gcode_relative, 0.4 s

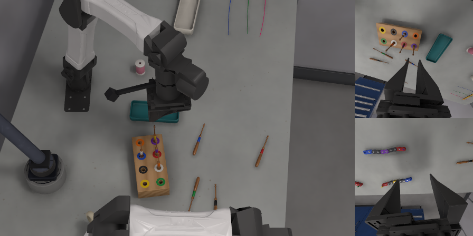R 399 -296 127, -3 1 -100, 0 100 1, 75. L 271 86 163, 2 -4 -100, -7 100 -4, 23. Camera 301 -699 1375, 2 54 -84, 100 -2 2

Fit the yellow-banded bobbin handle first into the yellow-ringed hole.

T2 G91 G1 X6.8 Y-4.0 Z-31.0 A1.6 B-0.6 C2.2 S23.2
